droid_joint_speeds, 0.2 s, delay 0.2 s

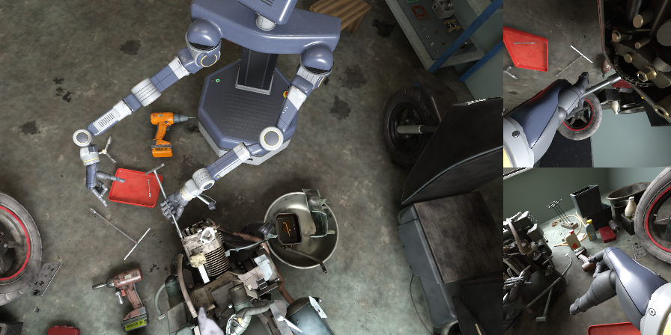R joints 56 59 -39 31 94 -67 -16, 614 -466 346, 24 78 -58, 95 -32 -2, 69, tips 15 -12 123, 15 101 125, 6 44 75, -10 40 66, -22 39 60. L joints -27 68 -79 19 66 -13 -152, 691 -255 347, 84 -53 8, 10 31 94, 0, tips 54 -100 78, 23 -47 56, 5 -45 53, -12 -42 47, -29 -42 44. Torso joints 22. Base. Camera 930 -4 1641, -38 4 -92, -16 98 11

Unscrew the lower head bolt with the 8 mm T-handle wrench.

[0.00, 0.00, 0.00, 0.00, 0.00, 0.00, 0.00, 0.28, 0.000, 0.000, 0.000, 0.000, 0.000, 0.000, 0.000, 0.000, 0.000, 0.000, 0.000, 0.000, 0.000, 0.000, 0.000, -0.01, 0.00, -0.02, 0.01, -0.15, 0.00, 0.17, 1.00, 0.000, 0.000, 0.000, 0.000, 0.000, 0.000, 0.000, 0.000, 0.000, 0.000, 0.000, 0.000, 0.000, 0.000, 0.000, 0.000, 0.000, 0.000, 0.00]
